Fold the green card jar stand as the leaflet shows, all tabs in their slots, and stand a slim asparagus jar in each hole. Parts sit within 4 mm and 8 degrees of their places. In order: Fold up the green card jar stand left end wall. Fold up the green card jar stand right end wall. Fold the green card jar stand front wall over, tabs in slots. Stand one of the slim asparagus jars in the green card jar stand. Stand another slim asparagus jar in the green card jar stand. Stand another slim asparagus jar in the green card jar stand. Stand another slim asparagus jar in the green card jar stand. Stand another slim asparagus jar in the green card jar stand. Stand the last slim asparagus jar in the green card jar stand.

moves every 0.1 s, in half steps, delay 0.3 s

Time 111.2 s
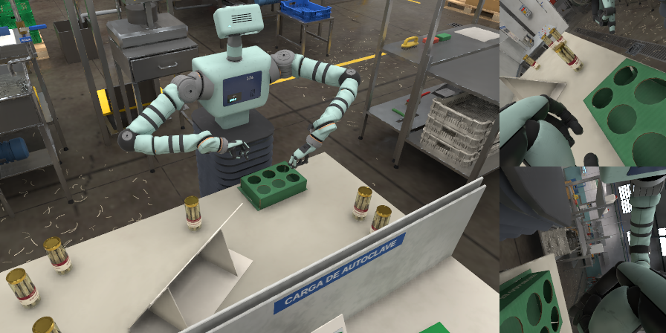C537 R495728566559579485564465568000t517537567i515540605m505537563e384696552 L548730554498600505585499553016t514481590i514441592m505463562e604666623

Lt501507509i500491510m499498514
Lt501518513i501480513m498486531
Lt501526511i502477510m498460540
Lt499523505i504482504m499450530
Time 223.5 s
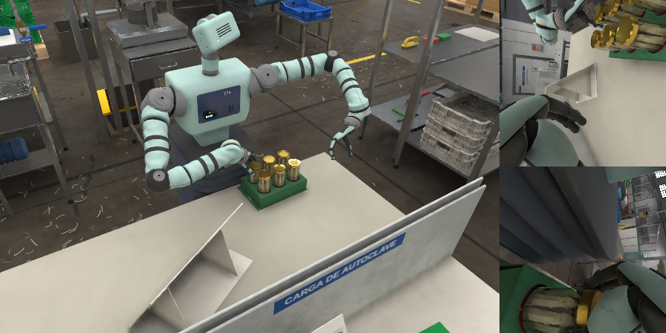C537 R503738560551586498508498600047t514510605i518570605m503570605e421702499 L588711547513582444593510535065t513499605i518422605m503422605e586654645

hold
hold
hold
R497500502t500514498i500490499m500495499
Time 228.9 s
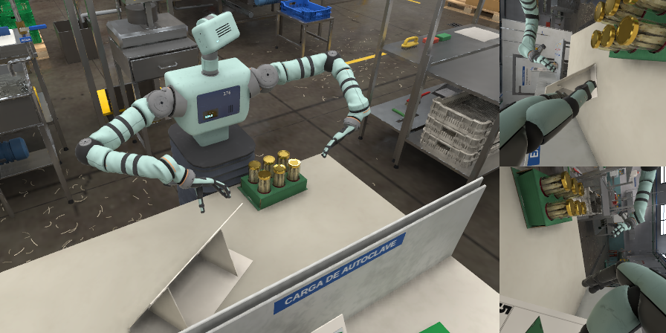C537 R471710480542582461577489562080t513490603i518588605m503590605e367676504 L588710547513582444593510535027t557421566i522384586m504378592e586654645

Lt483533509i495567515m501578477
Lt473540499i499553503m502555461
Lt476531495i500528497
Lt485518496
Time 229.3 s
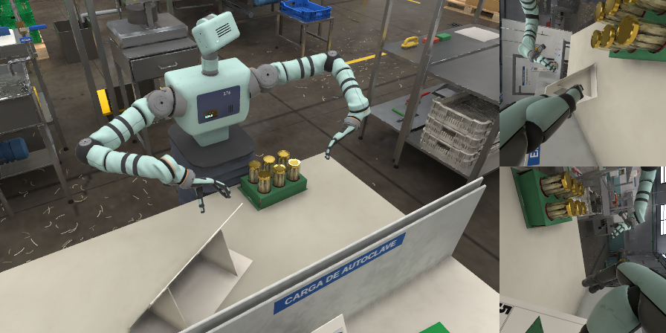C537 R471710480542582461577489562080t513490603i518588605m503590605e367676504 L588710547513582444593510535002t547422570i516406602m503409605e586654645

Lt494507498i500504499m500502494
L496498505t498502499m500500495
L481502519500500507500t499501499
L466506536499498517500t499501499
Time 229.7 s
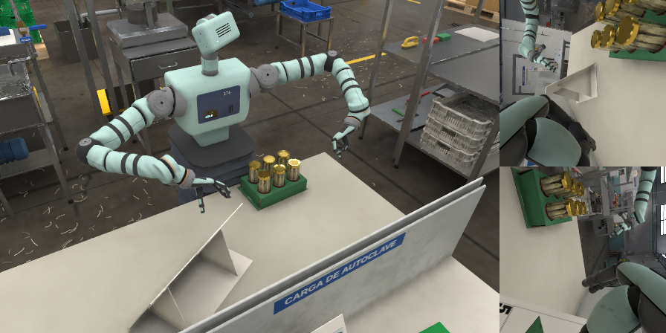C537 R471710480542582461577489562080t513490603i518588605m503590605e367676504 L588710547513582444593510535000t521460570i514456606m505463567e586654645

L458508546498498520500t499501499
L451508554496498524500t499501499
L442512565497498528500i500501500
L437516573497498533500e464570577
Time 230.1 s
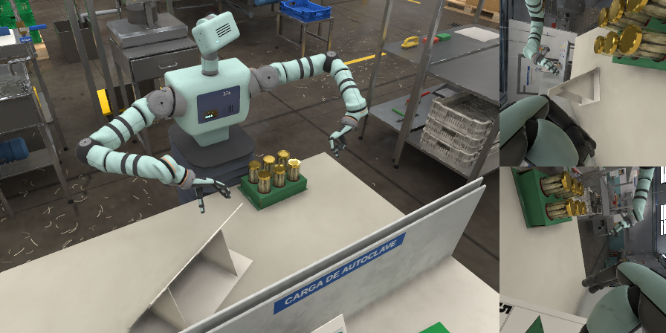C537 R471710480542582461577489562080t513490603i518588605m503590605e367676504 L584712551508582444592516536000t519462569i514459605m505463562e585657649

L432516576496498535500e452578582
L431520579497498533500e440582581
L432530576499500524500e430584573
L432540572499500517500e418584566
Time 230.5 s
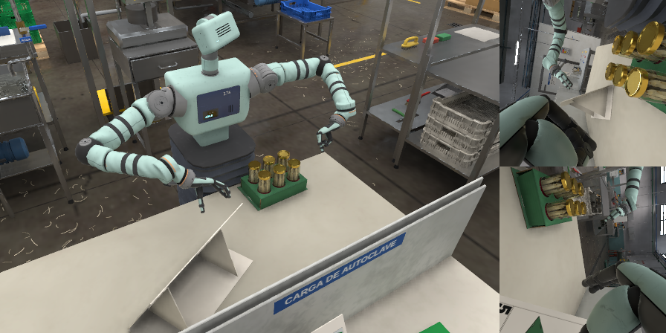C537 R471710480542582461577489562080t513490603i518588605m503590605e367676504 L571714564493581441586535537000t518463568i514460605m505463562e579669664

L431546570499500513500e412570560
L431550567499502510500
L433550566501502509500
L434550568500502507500
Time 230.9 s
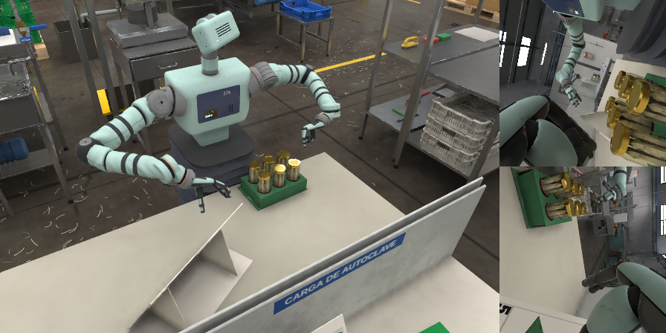C537 R471710480542582461577489562080t513490603i518588605m503590605e367676504 L556721580480576439577551538000t518463568i514460605m505463562e562687681

L435550565500502507500
L454550539500502507500
L494548487
L518548460e530546462
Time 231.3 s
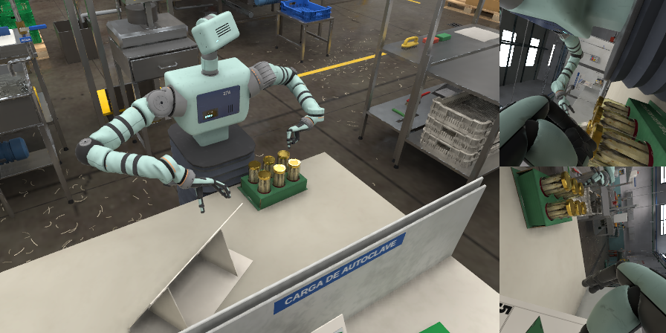C537 R471710480542582461577489562080t513490603i518588605m503590605e367676504 L541732595475575438574556538000t518463568i514460605m505463562e543693692

L515548472501500502500e523534469
L505540490e505524482
L500526500
L497514502
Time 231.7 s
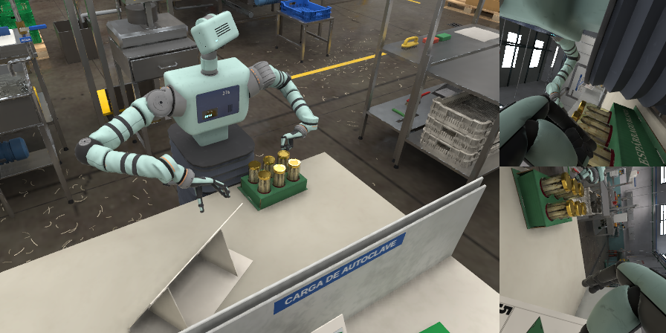C537 R470710480542582461577489562080t513490603i518588605m503590605e367676504 L537744595472573438572558537000t518463568i514460605m505463562e540700690

L497504502
hold
L500500500
hold
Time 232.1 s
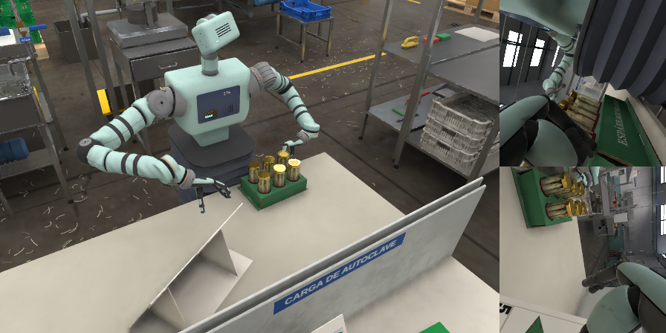C537 R471710480542582461577489562080t513490603i518588605m503590605e367676504 L538751593472573438572559537000t518463568i514460605m505463562e541704688

L498492501
L499478503
L506462513
L514450534
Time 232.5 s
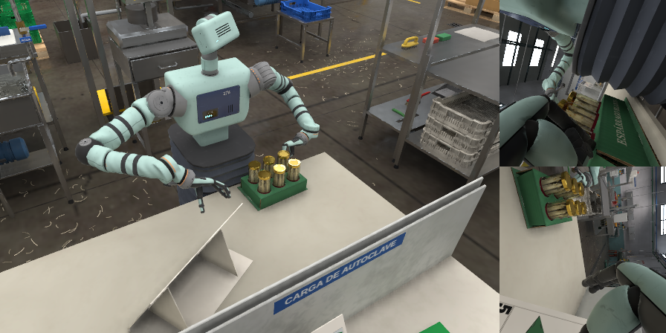C537 R470710480542582461577489562080t513490603i518588605m503590605e367676504 L538751594472573438572559537000t518463568i514459605m505463562e541704688

L521446548
L524444553e484452531
L525442555e470466528
L525442555e455492522
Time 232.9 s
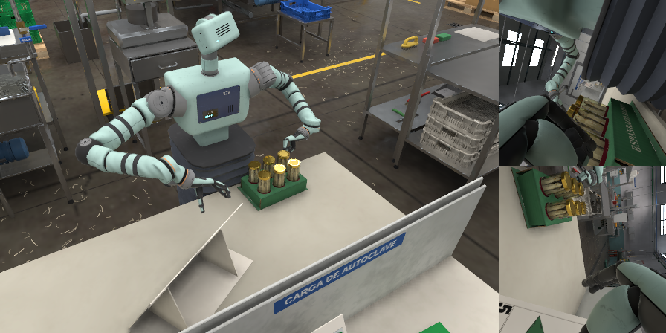C537 R471710480542582461577489562080t513490603i518588605m503590605e367676504 L540744597473574438572558537000t518463568i514460605m505463562e541698691

L521454544e449524509
L509478522e468528499
hold
R500498500
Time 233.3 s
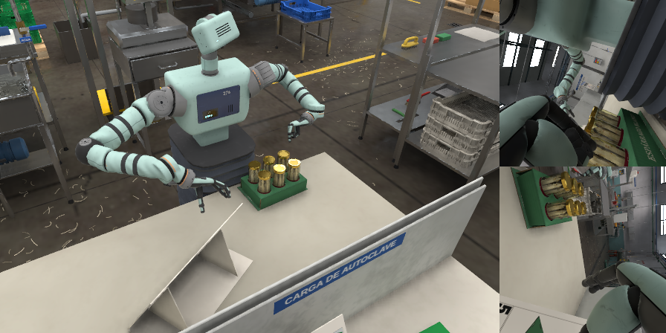C537 R471710480542582461577489562080t513490603i518588605m503590605e367676504 L546732609473574438572558538000t518463568i514460605m505463562e534691697

hold
Lt499500501i500498500
L498496501t499501513i499487503m500500508
Lt497514531i500469504m499491526
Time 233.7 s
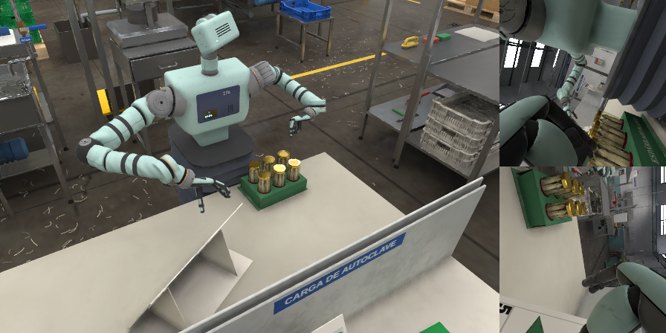C537 R470710480542582461577489562080t513490603i518588605m503590605e367676504 L547729612472573438572559537000t518463568i514460605m505463562e530694697

Lt496537535i502462502m498468540
Lt496543525i503466498m499455535
Lt497537509i504476496m499456519
Lm500474504
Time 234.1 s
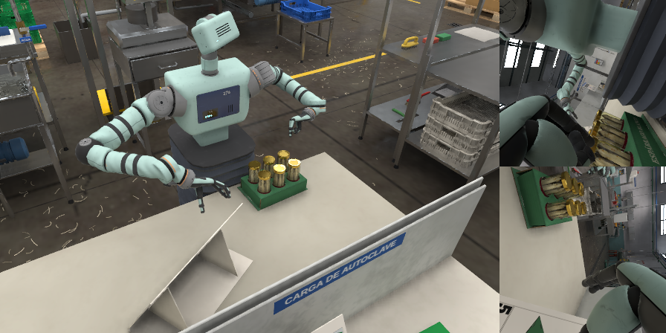C537 R470710480542582461577489562080t513490603i518588605m503590605e367676504 L547729612472573438572559537000t517464580i514448607m505463571e530694697

Lt500508498m500486499
Lt500504499m500494499
hold
hold
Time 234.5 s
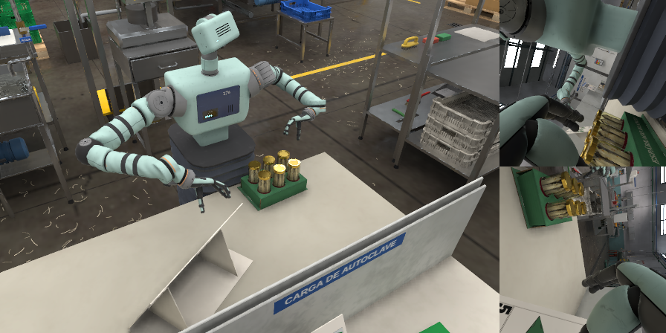C537 R470710480542582461577489562080t513490603i518588605m503590605e367676504 L547729612472573438572559537080t513507604i517413605m503416606e530694697

hold
hold
hold
hold
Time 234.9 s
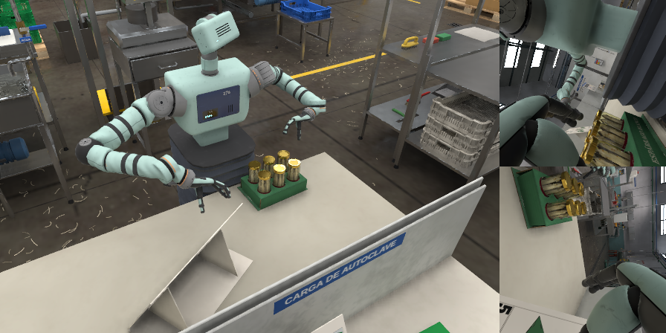C537 R470710480542582461577489562080t513490603i518588605m503590605e367676504 L547729612472573438572559537081t513511603i518412605m503411605e530694697

hold
hold
hold
hold
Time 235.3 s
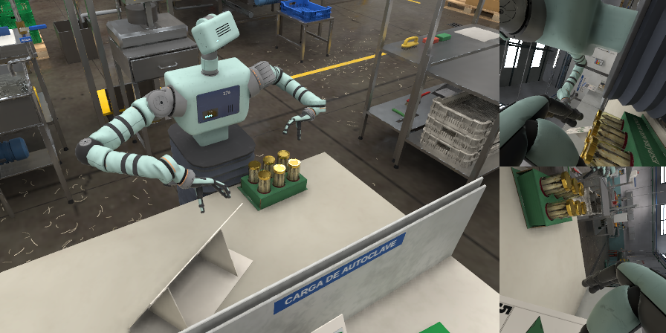C537 R470710480542582461577489562080t513490603i518588605m503590605e367676504 L547729612472573438572559537081t513511603i518412605m503411605e530694697

hold
hold
hold
hold
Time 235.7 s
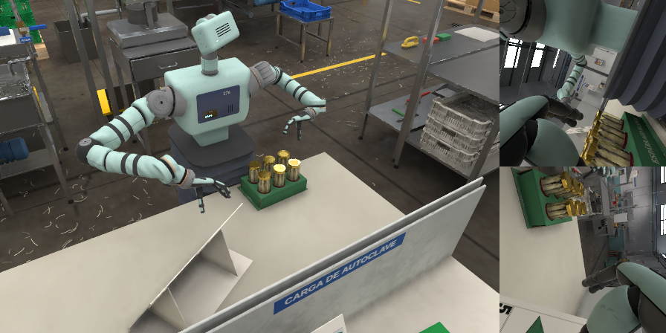C537 R470710480542582461577489562080t513490603i518588605m503590605e367676504 L547729612472573438572559537081t513511603i518412605m503411605e530694697

done
